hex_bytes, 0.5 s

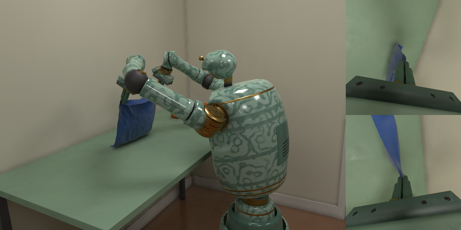R -100 289 1742, -40 88 26, -75 -47 46, 2. L -258 289 1484, -40 88 25, -76 -47 46, 2. Base. Camera 548, -1 24 97, 100 5 0

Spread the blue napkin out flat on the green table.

7ECBE063D5947F080AFDD7FCBE562C5837F07FEFFF800800800
